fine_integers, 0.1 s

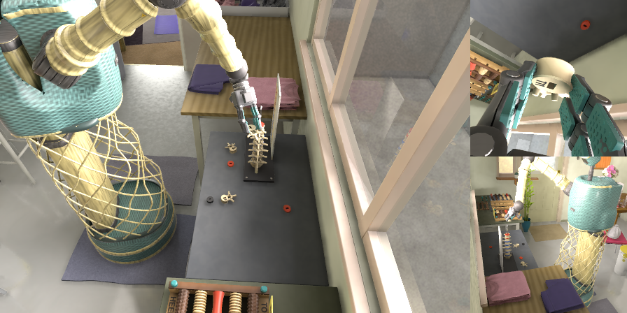R 697 -349 398, 14 -62 -77, 98 22 1, 40. Base. Camera 462 -1223 1171, 13 68 -72, 98 -19 0
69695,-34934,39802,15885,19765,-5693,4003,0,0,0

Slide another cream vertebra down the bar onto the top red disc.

71302,-32276,43261,17580,18571,-6455,3529,-7,0,-6
